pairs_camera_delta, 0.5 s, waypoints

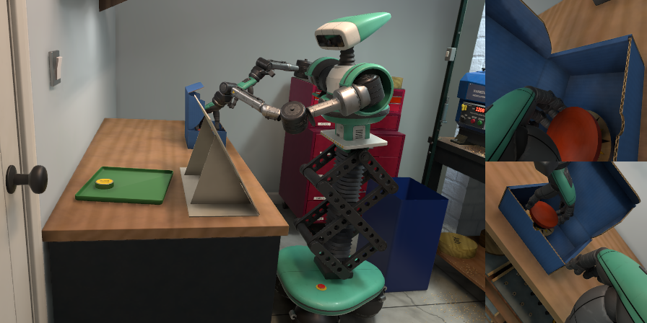R 0 -267 1981, -11 94 33, -86 8 -50, 96, tips 15 -12 123, 21 105 125, 4 106 126, -13 107 122, -28 103 103. L -152 -138 1822, -11 97 23, 80 22 -56, 77, tips 16 -1 125, 20 -94 125, 3 -94 125, -13 -87 122, -28 -89 109. Base. Camera 1303, 8 -96 -28

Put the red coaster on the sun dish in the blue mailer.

R: position x=+0 y=+0 z=+0 grip=-1 thumb thumb_x=+0 thumb_y=+0 thumb_z=+1 index index_x=+0 index_y=+1 index_z=+0 ring ring_x=+0 ring_y=+0 ring_z=+0 little little_x=-1 little_y=+2 little_z=-2 | L: position x=-3 y=+28 z=+8 rotation rx=+0.0 ry=-0.1 rz=+0.1 grip=-9 thumb thumb_x=+0 thumb_y=+1 thumb_z=+0 index index_x=+0 index_y=-1 index_z=+0 middle middle_x=+0 middle_y=-1 middle_z=+0 ring ring_x=+0 ring_y=-1 ring_z=+0 little little_x=+0 little_y=+0 little_z=+0 | base forward=+0 left=+0 turn_left=+0.0
